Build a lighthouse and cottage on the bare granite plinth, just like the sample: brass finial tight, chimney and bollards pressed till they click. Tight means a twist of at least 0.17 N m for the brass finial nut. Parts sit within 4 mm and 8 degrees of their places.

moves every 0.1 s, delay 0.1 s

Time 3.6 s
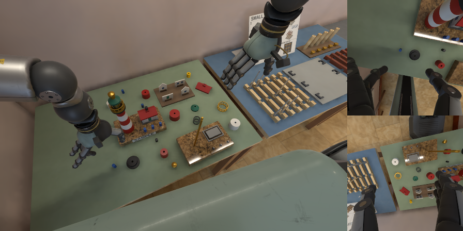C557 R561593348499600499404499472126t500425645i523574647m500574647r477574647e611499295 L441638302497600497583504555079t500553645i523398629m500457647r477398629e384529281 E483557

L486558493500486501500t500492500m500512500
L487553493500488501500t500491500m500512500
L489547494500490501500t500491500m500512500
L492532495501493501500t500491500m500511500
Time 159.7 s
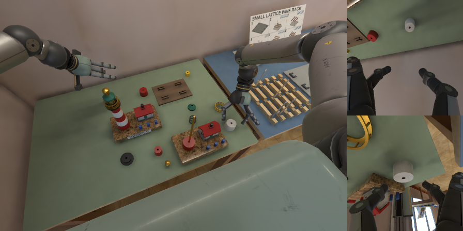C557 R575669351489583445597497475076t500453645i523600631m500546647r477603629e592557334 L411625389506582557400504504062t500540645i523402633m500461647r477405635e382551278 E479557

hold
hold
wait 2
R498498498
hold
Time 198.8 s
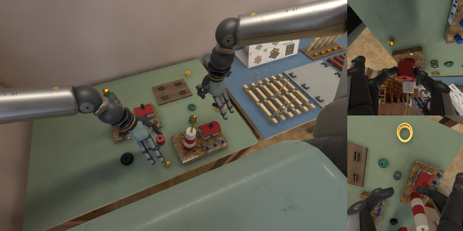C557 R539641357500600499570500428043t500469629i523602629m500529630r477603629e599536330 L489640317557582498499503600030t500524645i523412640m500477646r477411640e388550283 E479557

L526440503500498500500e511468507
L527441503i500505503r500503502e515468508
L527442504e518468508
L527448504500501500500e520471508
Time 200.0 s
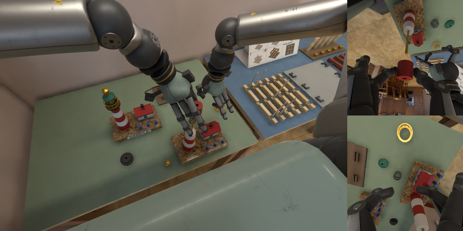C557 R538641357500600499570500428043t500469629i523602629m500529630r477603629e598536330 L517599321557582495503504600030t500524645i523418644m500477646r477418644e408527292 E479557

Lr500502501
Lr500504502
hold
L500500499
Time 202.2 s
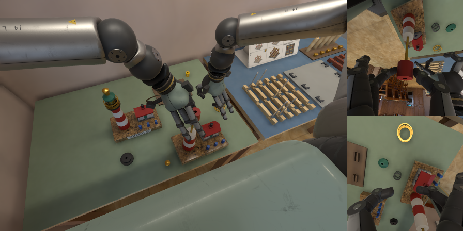C557 R538641357500600499570500428043t500469629i523602629m500529630r477603629e599536330 L517608321557582496503503600030t500524645i523418644m500477646r477422645e408532293 E479557

hold
L499500499
L499505498
L499512498
L499523498
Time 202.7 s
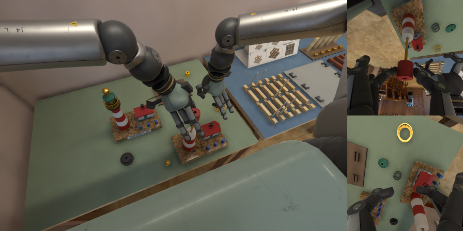C557 R538641357500600499570500428043t500469629i523602629m500529630r477603629e599536330 L517610321557582496503503600030t500524645i523418644m500477646r477422645e408533294 E479557

L499533499
L499540499e506522506
L499540499e505522505
L499533498e504521503
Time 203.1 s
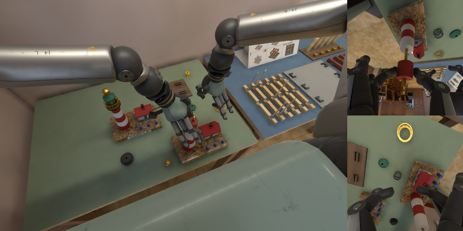C557 R538642357500600499570500428043t500469629i523602629m500529630r477603629e598536330 L517627321557582495503503600030t500524645i523418644m500477646r477422645e410543296 E479557

L499524498e503517502
L499514498e501508502
L499508498e502505501
L499504498
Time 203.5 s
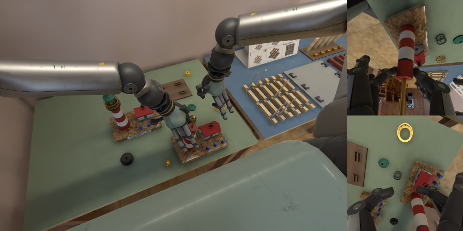C557 R538642357500600499570500428043t500469629i523602629m500529630r477603629e598536330 L517635321557582496503503600030t500524645i523418644m500477646r477422645e411548297 E479557

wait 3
Lt500491497m500513496
Lt500501500m500501500
Lm500499500
Lt500501500
Lm500499500
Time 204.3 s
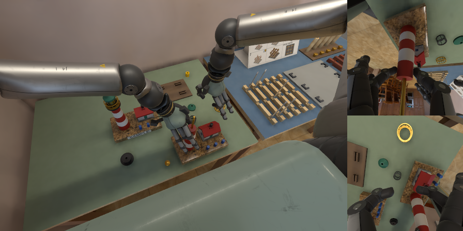C557 R538641357500600499570500428043t500469629i523602629m500529630r477603629e598536330 L517635321557582496503503600034t500526645i523418644m500475647r477422645e411548297 E479557

Lt500501500
L497495499t500505500i500499499m500496500r500498499
L493489499t500510500i500489493m500491500r500487493
L489483499t500511500i500488492m500490500r500484491
L486481500500501500500t500508500i500487491r500485491
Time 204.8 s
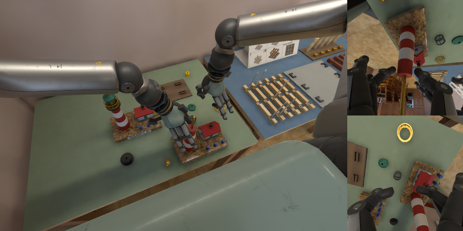C557 R538641357500600499570500428043t500469629i523602629m500529630r477603629e598536330 L514631321557582496503503600047t500533645i523411640m500468647r477413641e408545295 E479557

L480477503500505502500i500488491r500488491
R499498498 L471474507501510504500i500490493r500490492
R496494496 L461473513502517506500
R490488493 L452473518502524509500i500497497r500495496
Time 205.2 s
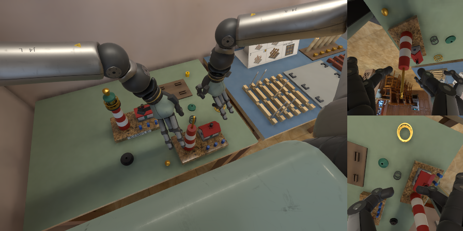C557 R538641356500600499570500428043t500469629i523602629m500529630r477603629e598536330 L502621324551585490517502598055t500537645i523398630m500464647r477400631e404534292 E479557

R481478488 L448473519504526513500e522450495
R473469483500501500500 L447474518506525516500i500497498
R467462478500502499500 L447475516509522518500
R463457476 L447475516512520519500
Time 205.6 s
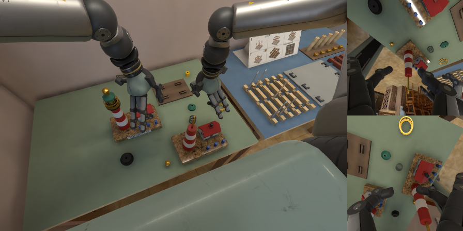C557 R527628350500600499569500427043t500469629i523602629m500529630r477603629e593529331 L479610333526595484551501586055t500537645i523399631m500464647r477397629e413513288 E479557

R461456475e469464503 L446476516513520518500i500499499
R459457474499501500500e466460500 L445476516512521515500
R457464473499502500500e461465499 L445476518509523509500
R454476472499503500500e456470499 L446477520505525504500
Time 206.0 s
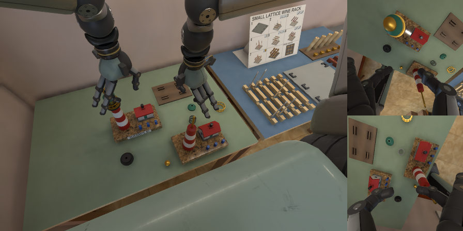C557 R510611340500600499567499426043t500469629i523602629m500529630r477603629e578514332 L456601341503600497576500565055t500537645i523398629m500464647r477397629e417498281 E479557

R450494471499503500500e449483504 L450479519503525502500e492497494
R450511471499504500500e445500510 L458482516502522502500e486507500
R451525473499504500500e443512512 L469488511501516501500e488509502
R454533475 L481492506501510501500e493507502
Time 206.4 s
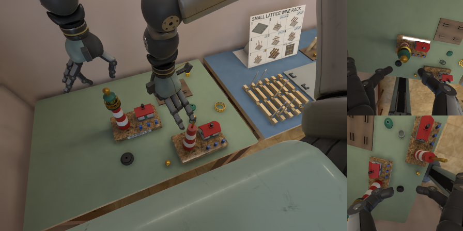C557 R491612330501600498563498423043t500469629i523602629m500529630r477603629e562510334 L439594349501600499591499541055t500537645i523398629m500464647r477397629e414498279 E479557

R459540476e447531511 L492496501501505501500e497505502
R462544478e449537508 L499497499
R466548481500499500500
R468550483500497500500
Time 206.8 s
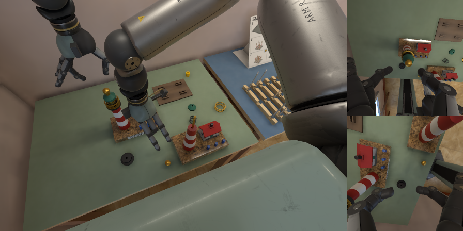C557 R472633319502600498563497422043t500469629i523602629m500529630r477603629e533525338 L436592350500600500594499535055t500537645i523398629m500464647r477397629e412499279 E479557

R469552484500497501500
R469552485500497501500
R470552484500497501500
R471549485501497501500
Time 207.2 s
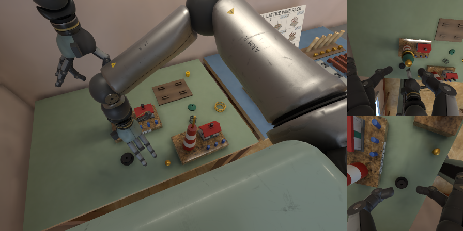C557 R458655313502600497566496425043t500469629i523602629m500529630r477603629e515542335 L436592350500600500594500535055t500537645i523398629m500464647r477397629e412499278 E479557

R473545485501497501500
R478539488501497500500e471528481
R485527492e481521486
R491515495500499501500e494516494
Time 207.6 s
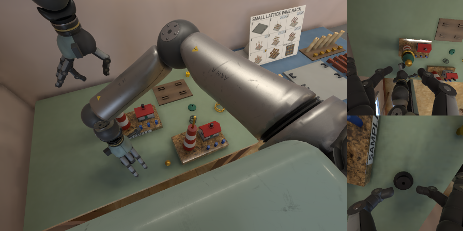C557 R448673308503600498569497428043t500469629i523602629m500529630r477603629e503555328 L436593350500600501594500535055t500537645i523398629m500464647r477397629e412499279 E479557

R497508497e500515499
R499502500e501509500
R501500500e502507501
Re502503501
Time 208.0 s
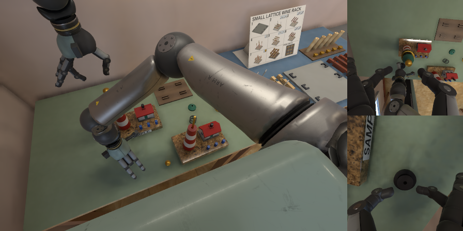C557 R447675307502600498570497428043t500469629i523602629m500529630r477603629e503559327 L436592350500600500594500535055t500537645i523398629m500464647r477397629e412499279 E479557

hold
hold
R501500499
hold
L502499499
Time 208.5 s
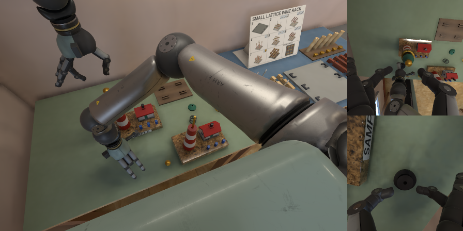C557 R447675307502600498570497428043t500469629i523602629m500529630r477603629e503559327 L436592350500600500594500535055t500537645i523398629m500464647r477397629e412499279 E479557

R502500500 L503499499
hold
hold
hold
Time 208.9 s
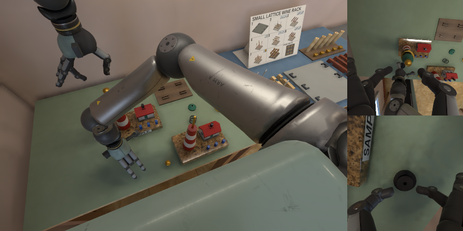C557 R447675307502600498570497428043t500469629i523602629m500529630r477603629e503560327 L437592350500600500594500535055t500537645i523398629m500464647r477397629e412499279 E479557

R501507499
R501514499
R501516499
R502513500e501514498
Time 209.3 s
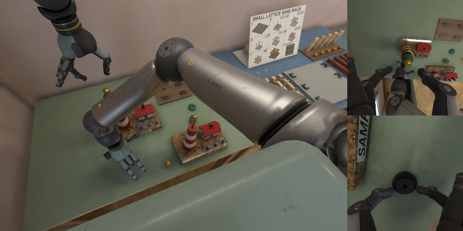C557 R447680307502600498570497428043t500469629i523602629m500529630r477603629e502563326 L437592350500600500594500535055t500537645i523398629m500464647r477397629e412499279 E479557

R502507500e501511499
hold
hold
hold
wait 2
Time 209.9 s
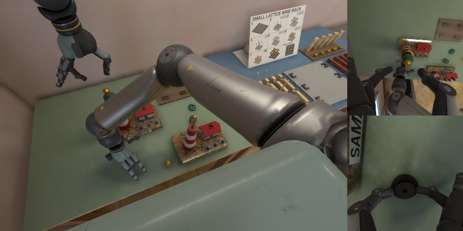C557 R447682307502600498570497428043t500469629i523602629m500529630r477603629e503566326 L437592350500600500594500535055t500537645i523398629m500464647r477397629e412499279 E479557

hold
R501498500
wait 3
Rt500505500m500497500
Rt500506500m500495500e501506500
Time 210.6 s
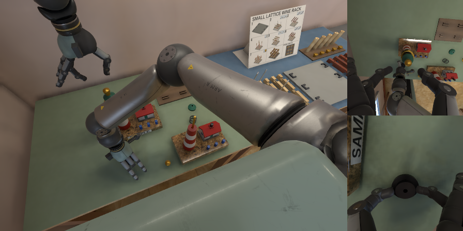C557 R447682308502600498570497428043t500469629i523602629m500529630r477603629e503565326 L437592350500600500594500535055t500537645i523398629m500464647r477397629e412499279 E479557

Re504509501
Rt500502500m500495500
Ri500499501m500497499r500499501
Rt500503498i500496504m500493497r500495504
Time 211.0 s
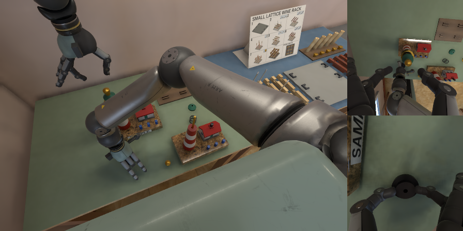C557 R447682308502600498570497428036t500472629i523602629m500526631r477603629e504567327 L437592350500600500594500535055t500537645i523398629m500464647r477397629e412499279 E479557

Rt500505497i500494505m500490495r500494505
Ri500493506m500490496r500494505
Rt500506498i500492506m500490497r500494505
Ri500494504r500494505
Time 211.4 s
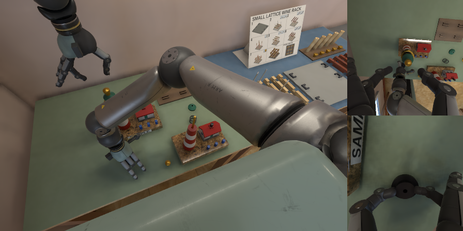C557 R447682308502600498570497428034t500473628i523594636m500525630r477596634e504567327 L437592350500600500594500535055t500537645i523398629m500464647r477397629e412499279 E479557

R501494499i500495503r500493505
R501487499i500495503r500493504
R505477500t500507498i500494504m500490497r500493504
R512469500i500493504m500492497r500493504
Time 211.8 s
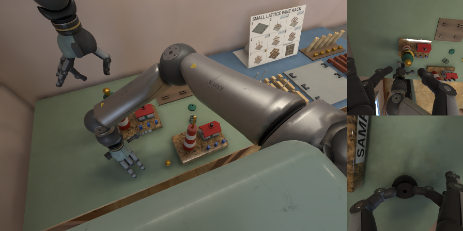C557 R448676308502600498570497428031t500474629i523588640m500523630r477588640e506564328 L437592350500600500594500535055t500537645i523398629m500464647r477397629e412499279 E479557

R523461500t500504499m500496499r500493504
R533456501i500499500r500493504
R539454501i500500499r500497502e534465520
R542454501t500504498i500499500m500495498r500498501
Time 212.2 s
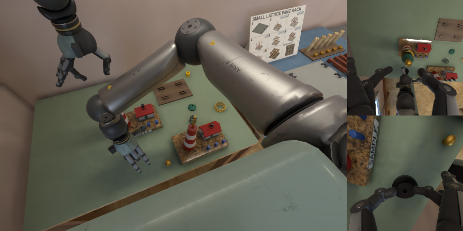C557 R460659308501600498569498428031t500474629i523583643m500523631r477581644e518551336 L437592350500600500594499535055t500537645i523398629m500464647r477397629e412499279 E479557

R542454501t500505498i500496502m500493497r500498501
R541454502i500496502m500492497e540465510
R539453503t500506497i500496502m500491496r500498501e541459506
R538452504500501499500t500507497m500490496e541458501
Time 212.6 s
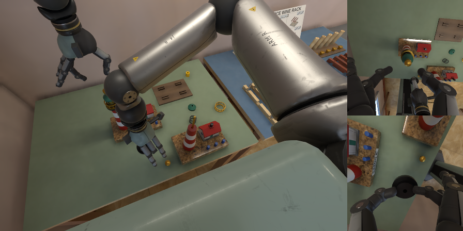C557 R477639309501600498569498428031t500474629i523579644m500523630r477580645e535535341 L437592350500600500594500535055t500537645i523398629m500464647r477397629e412499279 E479557

R539452505e543453495
R540455506t500508497m500489496r500499500e549458492
R544460508e556470491
R547465511e561479489
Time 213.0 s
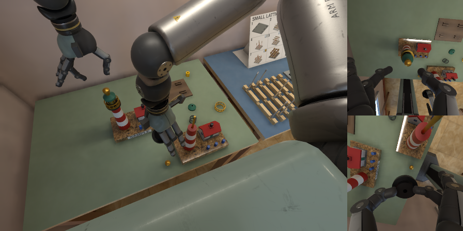C557 R495619312501600498569498427031t500475629i523578645m500523631r477578645e557518338 L437592350500600500594500535055t500537645i523398629m500464647r477397629e412499279 E479557

R545472512e558486487
R540478511499499499500e550483482
R528485507e534486484
R516490503t500506497i500499500m500490495r500499500e519494491
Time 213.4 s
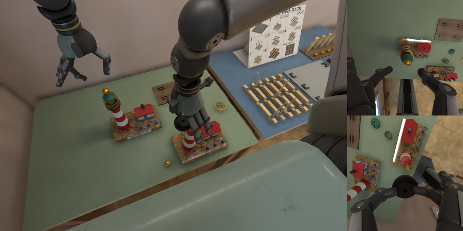C557 R511610317501600497569497428031t500475629i523578645m500523631r477578645e578511331 L436592350500600500594500535055t500537645i523398629m500464647r477397629e411499279 E479557

R506495501t500505498m500491496e508499497
R501498500t500503498m500494497r500501500e502499500
Ri500503499r500503499
Ri500505498r500505498
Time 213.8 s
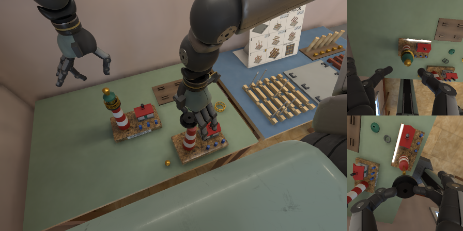C557 R513609317502600497569497428031t500475629i523578645m500523631r477579645e581511330 L436592350500600500594500535055t500537645i523398629m500464647r477397629e412499279 E479557

Ri500505498m500495498r500504498
hold
R499499497i500503499r500503499
hold
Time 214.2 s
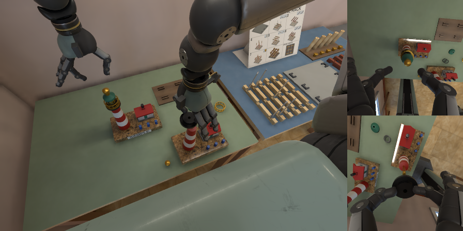C557 R513609317502600497569497428031t500474629i523583643m500523631r477583643e580511330 L436592350500600500594500535055t500537645i523398629m500464647r477397629e412499279 E479557

hold
hold
hold
Ri500501499r500501499
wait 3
R503500502
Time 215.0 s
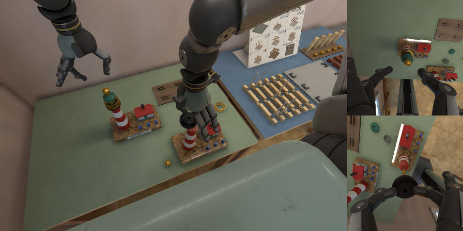C557 R513609317502600497569496428031t500474629i523585642m500523631r477585642e580511330 L436592350500600500594500535055t500537645i523398629m500464647r477397629e412499279 E479557

R508500506500500501500
R513501510499500501500
R514502512
R509505508
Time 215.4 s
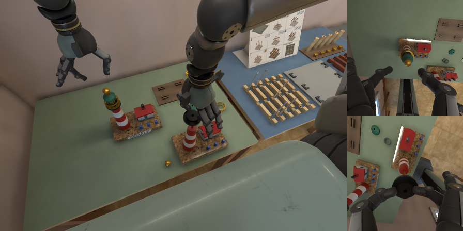C557 R518609321501600496570496428031t500474629i523585642m500523631r477585642e587514328 L436592350500600500594500535055t500537645i523398629m500464647r477397629e411499279 E479557

R503506502
R500504498
R499501498
hold
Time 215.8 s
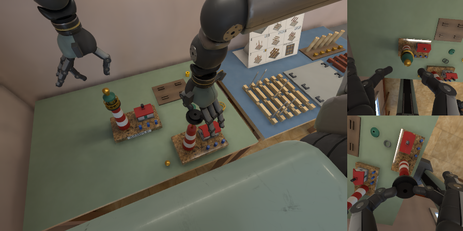C557 R519611322501600496570496428031t500474629i523585642m500523631r477585642e588515329 L436592350500600500594500535055t500537645i523398629m500464647r477397629e412499279 E479557

hold
R500505498
R499513499
R499524499
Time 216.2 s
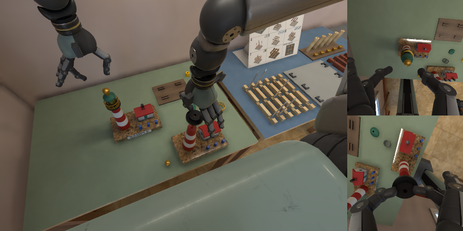C557 R519614322501600496570496428031t500474629i523585641m500523631r477585641e587517330 L436592350500600500594500535055t500537645i523398629m500464647r477397629e411499279 E479557

R499532499i500499501r500499501e490516511
R500531498t500504499m500494497e490515510
R499524498i500497502m500493497r500497502
R500516498t500505498m500492496
